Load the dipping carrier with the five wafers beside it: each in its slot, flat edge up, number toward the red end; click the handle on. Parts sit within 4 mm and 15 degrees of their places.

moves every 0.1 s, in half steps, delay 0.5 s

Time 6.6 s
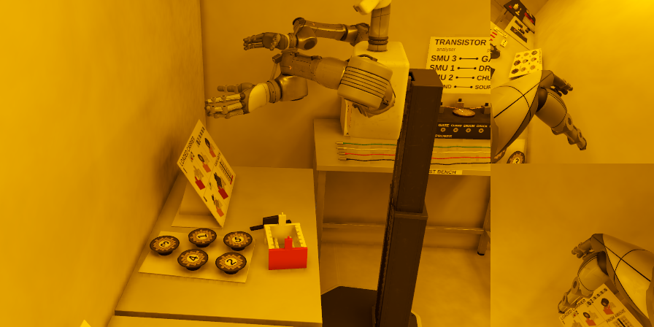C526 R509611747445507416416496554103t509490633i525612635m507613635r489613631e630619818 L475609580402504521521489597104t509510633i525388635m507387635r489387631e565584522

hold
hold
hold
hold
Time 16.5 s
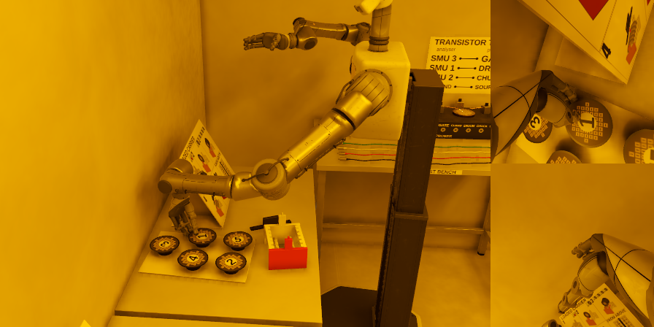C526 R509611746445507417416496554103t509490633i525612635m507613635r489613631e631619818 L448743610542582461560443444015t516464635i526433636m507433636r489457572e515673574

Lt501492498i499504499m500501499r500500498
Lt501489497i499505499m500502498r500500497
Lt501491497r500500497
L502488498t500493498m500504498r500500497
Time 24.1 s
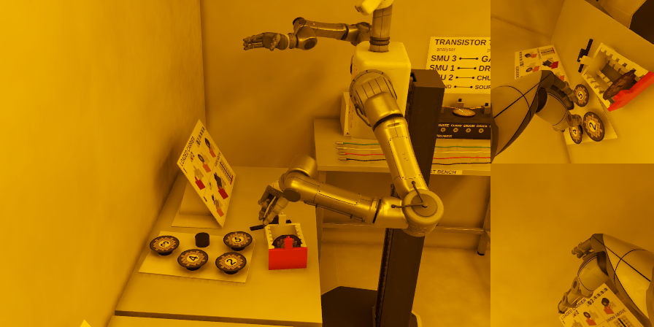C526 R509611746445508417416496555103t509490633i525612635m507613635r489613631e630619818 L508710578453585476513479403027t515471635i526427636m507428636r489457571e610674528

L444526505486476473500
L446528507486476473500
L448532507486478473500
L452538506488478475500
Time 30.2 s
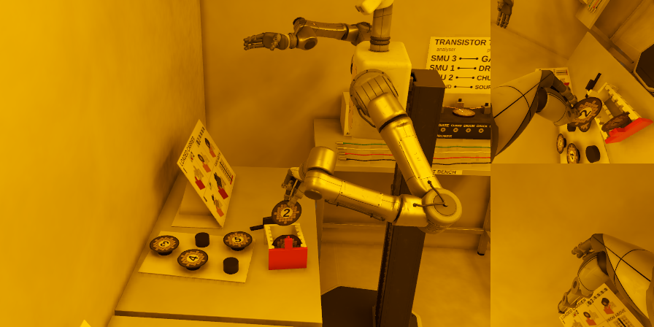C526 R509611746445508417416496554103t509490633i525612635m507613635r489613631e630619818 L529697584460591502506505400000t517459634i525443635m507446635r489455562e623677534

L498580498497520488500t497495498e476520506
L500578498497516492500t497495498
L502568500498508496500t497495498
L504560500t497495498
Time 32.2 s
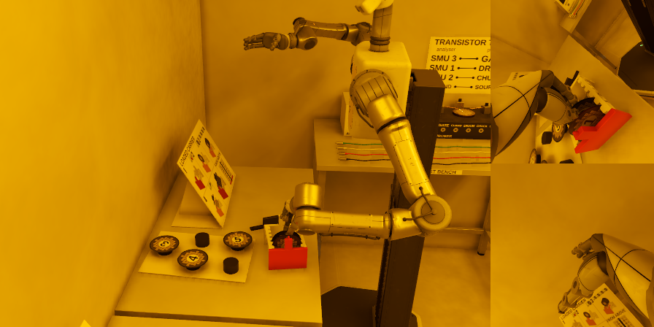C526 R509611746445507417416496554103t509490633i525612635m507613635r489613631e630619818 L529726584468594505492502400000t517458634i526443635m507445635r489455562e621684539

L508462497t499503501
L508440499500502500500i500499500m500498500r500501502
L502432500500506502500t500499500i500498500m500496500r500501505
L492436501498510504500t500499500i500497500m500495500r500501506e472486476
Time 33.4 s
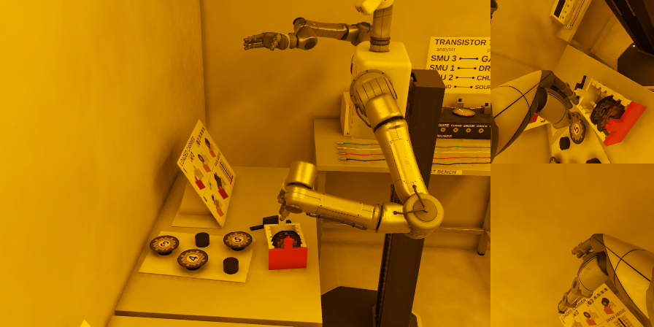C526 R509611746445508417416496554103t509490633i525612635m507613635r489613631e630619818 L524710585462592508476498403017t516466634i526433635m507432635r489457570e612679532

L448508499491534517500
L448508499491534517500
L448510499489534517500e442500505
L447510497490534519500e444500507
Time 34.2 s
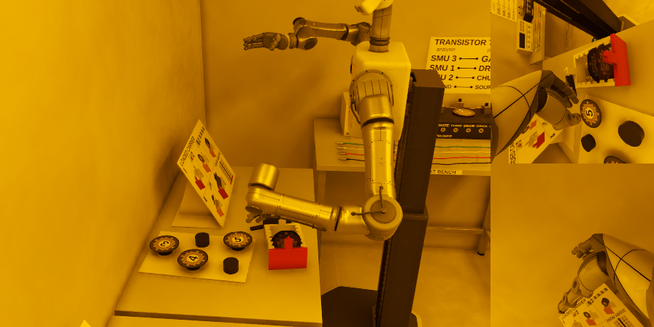C526 R509611746445508417416496555103t509490633i525612635m507613635r489613631e630619818 L500714586447582521434475429021t516468634i526431635m507431635r489457571e585679529

L445508495489534517500
L445508495489534517500
L447508495487534517500
L447508493487532517500
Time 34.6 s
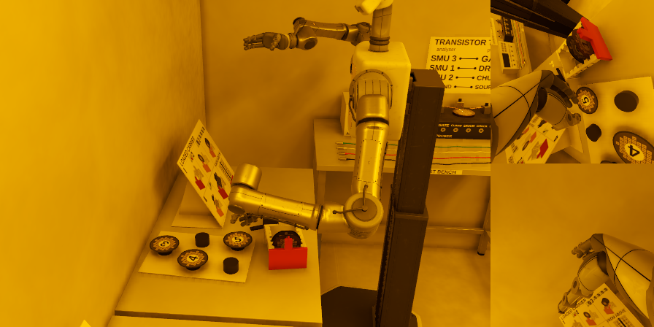C526 R509611746445508417416496555103t509490633i525612635m507613635r489613631e630619818 L489716585443577528423463447021t516468634i526431635m507431635r489457571e573678531

L445508493489532517500
L445508493489534517500
L445508493487534517500e452492520
L445508493487534515500e452492522
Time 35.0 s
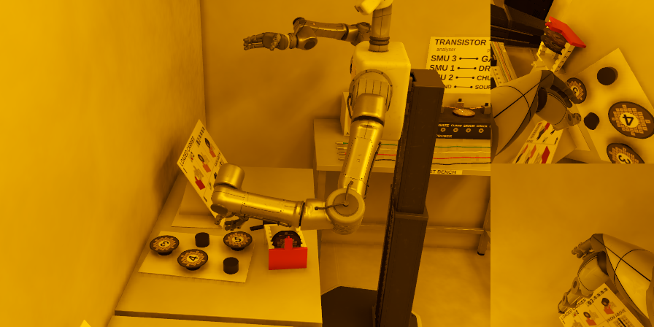C526 R509611746445508417416496555103t509490633i525612635m507613635r489613631e630619818 L475718585443572539418449475021t516468634i526431635m507431635r489457571e562675533

L445508493487534515500
L445506493487534517500
L445506491487534517500
L443508491489534515500
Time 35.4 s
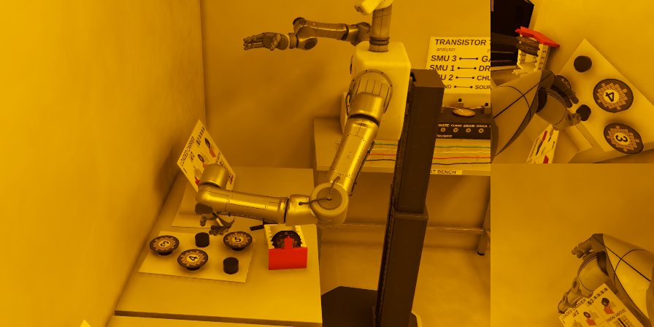C526 R509611746445508417416496555103t509490633i525612635m507613635r489613631e630619818 L463720584445569548422438500021t516468634i526431635m507431635r489457571e551673535

L443508491489534515500
L443506493487534515500
L443508491487534515500
L445508491487534515500
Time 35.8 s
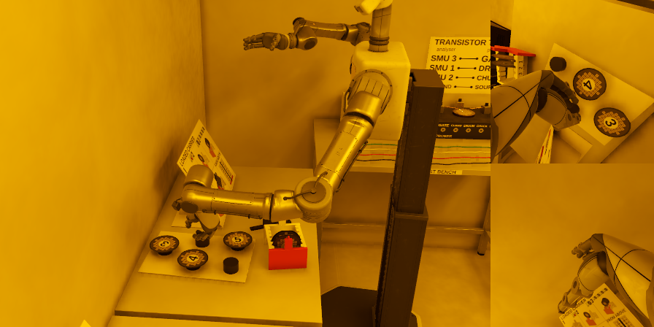C526 R509611746445508417416496555103t509490633i525612635m507613635r489613631e630619818 L451722583451567555433430525021t516468634i526431635m507431635r489457571e542670539

L453514492489530513500
L463518493491522511500
L478520496495514508500
L490516499
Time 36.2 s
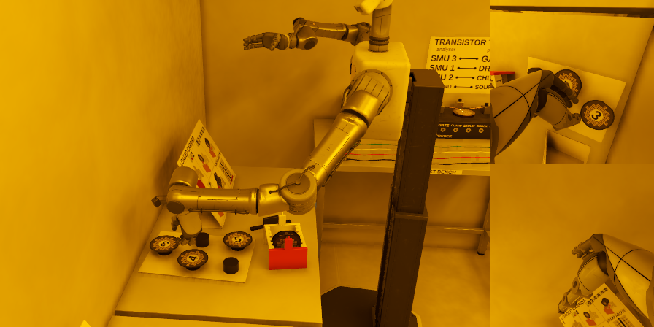C526 R509611746445508417416496555103t509490633i525612635m507613635r489613631e630619818 L440724581458567561447427544021t516468634i526431635m507431635r489457571e532667545

L498508500498502502500
hold
L502498500
hold
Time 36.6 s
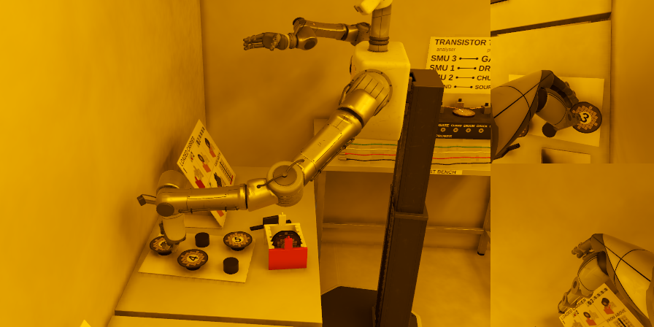C526 R509611746445508417416496555103t509490633i525612635m507613635r489613631e631619818 L430727580466568565465427559021t516468634i526431635m507431635r489457571e524664551

L502500500t500501500
L500506502
L499514506498500498500
L497526508496500498500
L497540508496500498500
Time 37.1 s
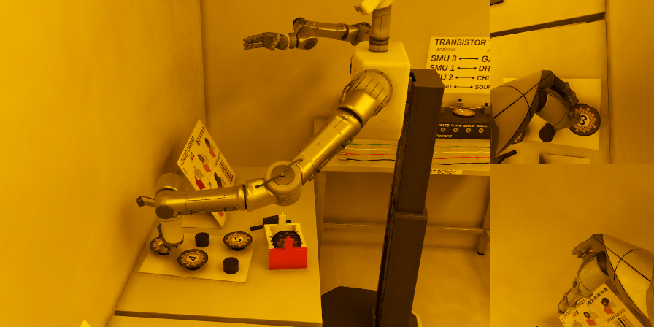C526 R509611746445508417416496554103t509490633i525612635m507613635r489613631e631619818 L428730579467569565469427561021t516468634i526431635m507431635r489457571e522664552

L497544506
L497540508
L497530510
L497520512t500499500i500501500m500501500
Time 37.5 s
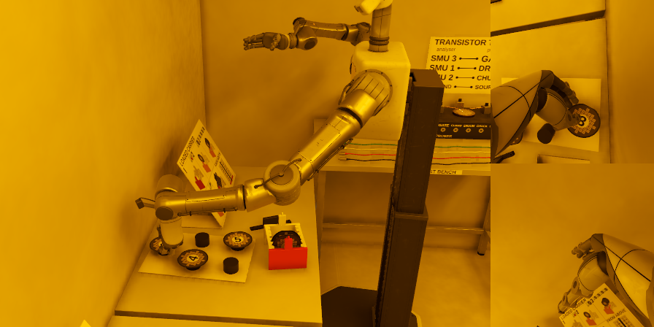C526 R509611746445508417416496554103t509490633i525612635m507613635r489613631e631619818 L427732580468569564468428562021t515468634i526431635m507431635r489457571e522665554

L497508510t501495500i500504500m500504500
L499504508
Lt501496500i500505500m500505500
Lt501496500i500505500m500505500
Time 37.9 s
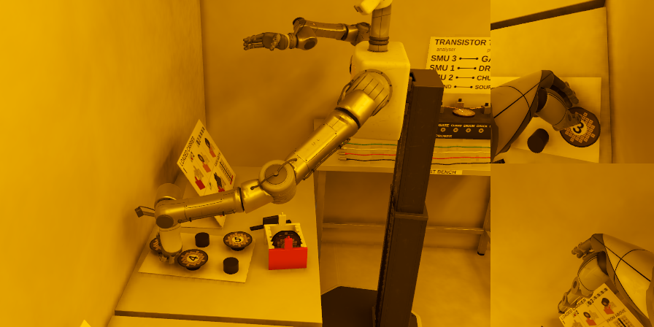C526 R509611746445508417416496554103t509490633i525612635m507613635r489613631e631619818 L426740582468570564468429563021t515469634i526431635m507431635r489457571e519667559

Lt500502500i500505500m500505500
Li500505500m500505500
Li500505500m500505500
Li500505500m500505500
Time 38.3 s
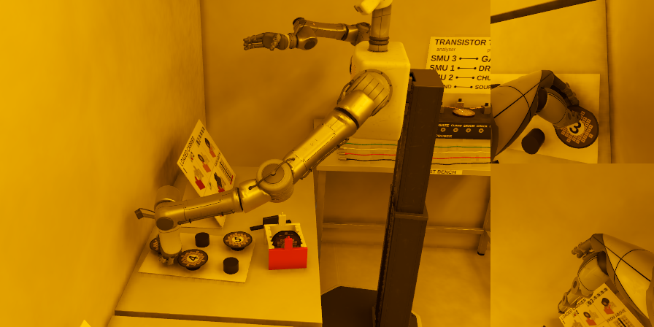C526 R509611746445508417416496554103t509490633i525612635m507613635r489613631e631619818 L425744584468570563468429563014t516464634i526434635m507434635r489457571e518668562

Lt500497500i499501500m500501500
L502496500t501492499i499502499m499502499r500500498
L502490500t500497500i500502500m500502500r500500501
L504480500t500498499i500503499r500500501
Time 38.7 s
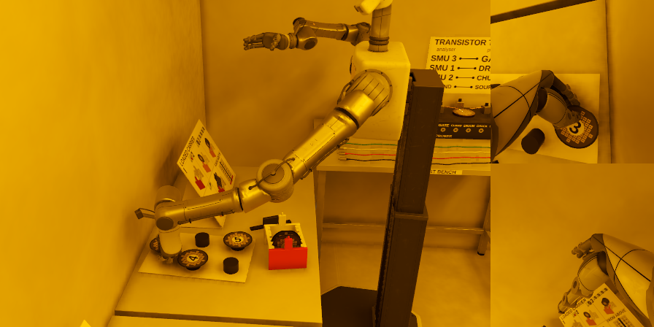C526 R509611746445508417416496554103t509490633i525612635m507613635r489613631e631619818 L425744584468570563468429563009t516465634i526440635m507440635r489457571e517668562

L504460500t500495498i499505498m500503498r500500498e503494490
L504440500t500494498e503488484
L508426499498496498500t500494499m500502499r500500497e502480478
L514424501495490494500t500495499m500502500r500500497
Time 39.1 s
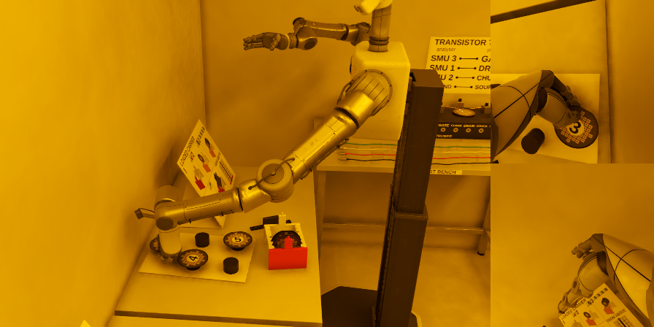C526 R509611746445508417416496554103t509490633i525612635m507613635r489613631e631619818 L425743584468570563468429563004t516463634i525443635m507443635r489457570e517668562

L524438502491484491500t500496499r500500497
L534454503489478489500t500496499i499502500r500500497
L542466502487472485500t500496499r500499497
L546472502484468483500t500496499i499503499r500499497
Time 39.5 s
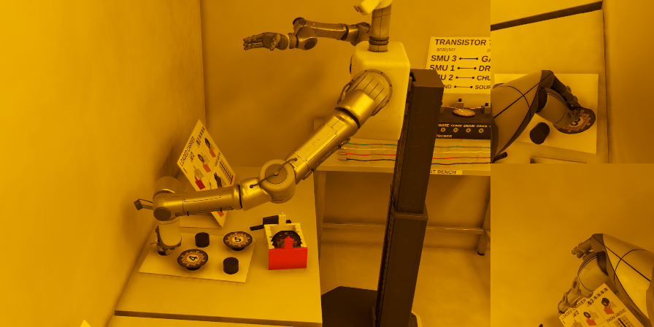C526 R509611746445508417416496554103t509490633i525612635m507613635r489613631e631619818 L425734584468571563468429563000t517461633i525447634m507446634r489457569e519666559

L545476504484468483500t500495499i500503499m500502499
L545480506484468483500t500495499r500499498
L545480504484466481500t500495498
L545480504484466481500t500495498m499503499r500499499
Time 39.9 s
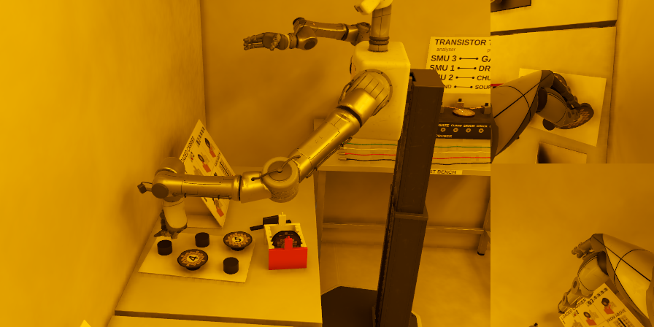C526 R509611746445508417416496554103t509490633i525612635m507613635r489613631e631619818 L431722584464577553455436562000t517460634i525446635m507446635r489457565e520662553

L545480504486466483500t500495498e484480503
L545480504486466483500t500494498e482466498
L543480504486466483500t500494498e476462502
L543482504486466481500t499494498e478466506
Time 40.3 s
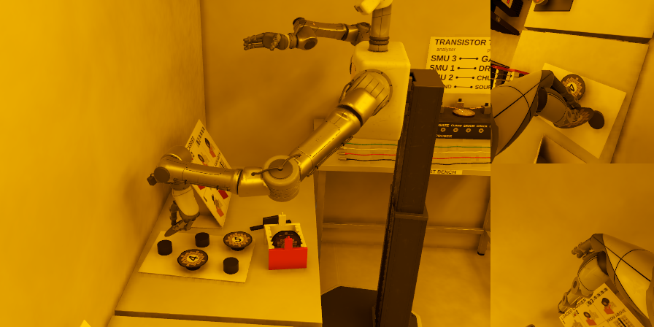C526 R509611746445508417416496554103t509490633i525612635m507613635r489613631e631619818 L440718584463586534434450556000t517460634i525447635m507446635r489455562e521660551

L543482504486466481500t499494498i499503499e480468506
L543482504486466483500t499494498e480468506
L541482504486466483500t499494498e483472508
L541484504488466481500t499494498e483470508
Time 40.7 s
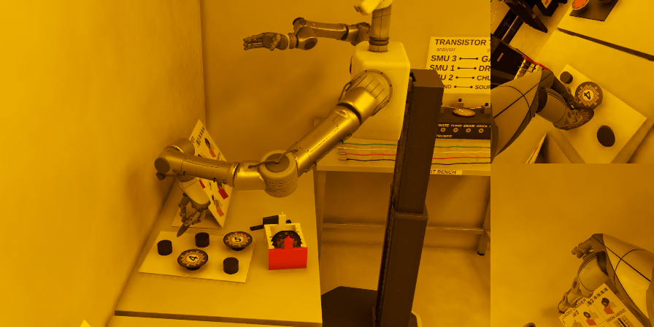C526 R509611746445508417416496554103t509490633i525612635m507613635r489613631e631619818 L448715584466592518418462543000t517461633i525447635m506447635r489454562e519656550

L541484504488464481500t499494499e486470505
L541484504486464483500t499494499e486472505
L540486502486466483500t499494498m500502499e488474505
L540486502488466483500t499494498e488478505
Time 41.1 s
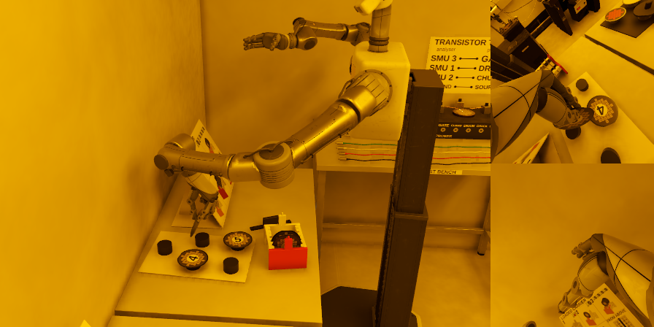C526 R509611746445508417416496554103t509490633i525612635m507613635r489613631e631619818 L457711584475597500406476525000t517461633i525447635m506447635r489454562e516649550

L538486503488464483500t499494498e488476505
L539488505488464481500t499494498e490478505
L538486503488464481500t499494498e492476503
L538486503488466483500t499494498e496476498
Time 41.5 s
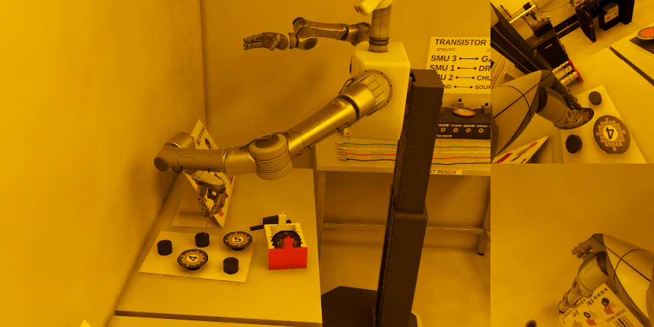C526 R509611746445508417416496554103t509490633i525612635m507613635r489613631e631619818 L467708585491598484400491499000t517461634i525447635m506447635r489454562e513642550

L538488503488466483500t499494498e500482496
L538488503490466483500t499494498e503496494
L538488501490466483500t498494498
L538492501488466481500t498494498
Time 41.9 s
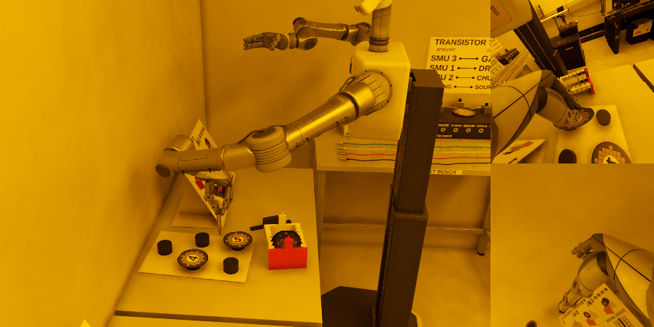C526 R509611746445508417416496554103t509490633i525612635m507613635r489613631e631619818 L475705585506597476403501477000t517461634i525447635m507447635r489454562e512637550

L538492501488466481500t498494498
L538490503488466483500t498494498
L540490502488466483500t498494498
L538492501488466481500t498494498
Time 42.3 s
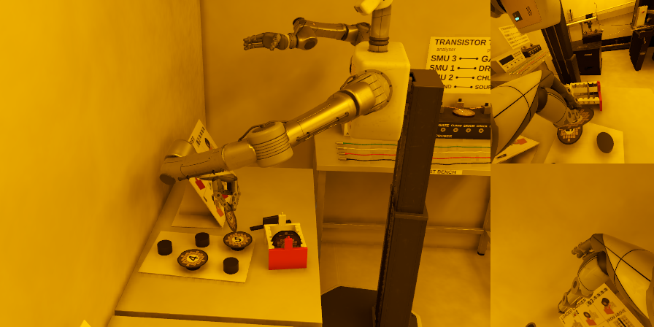C526 R509611746445508417416496554103t509490633i525612635m507613635r489613631e631619818 L483703586525593472412509453000t517461634i525447635m507447635r489454562e513633548

L538492501490466481500t498494498
L538492501490466481500t498494498m500501500
L538492501488466481500t498494498
L538492501488466481500t498494498
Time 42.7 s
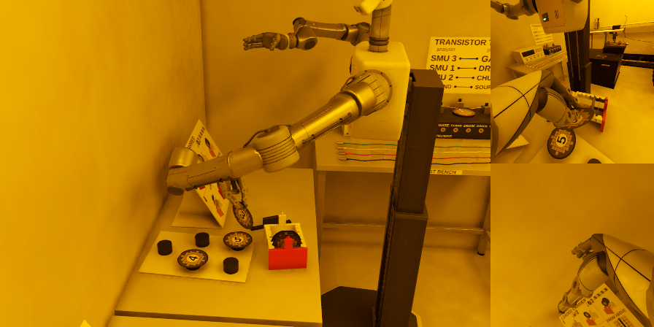C526 R509611746445508417416496554103t509490633i525612635m507613635r489613631e631619818 L493700587546585473431515429000t517461634i525447635m507447635r489454562e516634544

L540492500488466481500t498494498m500502499
L540494500488466481500t498494499
L540494500490468481500t498494499
L538494501490468481500t498494498
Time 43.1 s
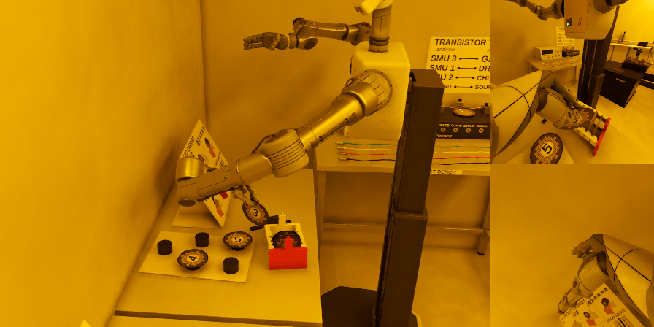C526 R509611746445508417416496554103t509490633i525612635m507613635r489613631e631619818 L502698587563575480453516413000t517461634i525447635m507447635r489454562e522635539

L538494501488466481500t498494498i499503499
L538496501488468481500t498494498m500503499
L534504499493472485500t498494498
L528512500495478488500t497494498
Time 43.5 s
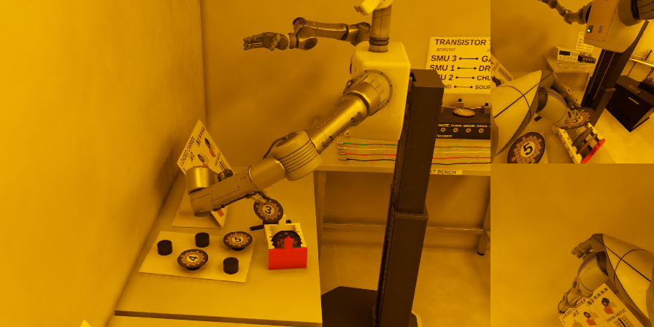C526 R509611746445508417416496554103t509490633i525612635m507613635r489613631e631619818 L509697588575565489475513404000t517461634i525448635m507446635r489454562e529634533

L518518500495486492500t497494498m499502499
L510516499498494496500t497493498
L504508500t497493498
L502502500500500500500t497493498
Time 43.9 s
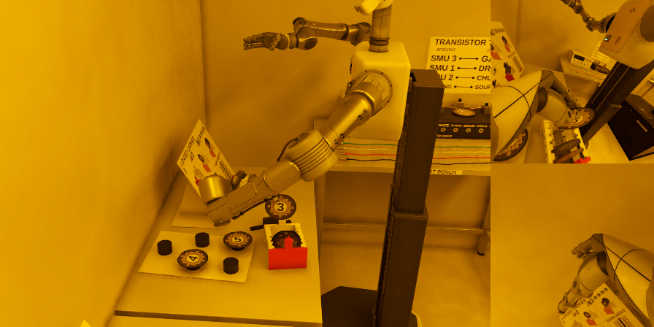C526 R509611746445508417416496554103t509490633i525612635m507613635r489613631e630619818 L518695589585552505502506400000t517460634i525447635m507447635r489454562e537631526

Lt497493498
Lt497494498
Lt497494498
Lt497494498
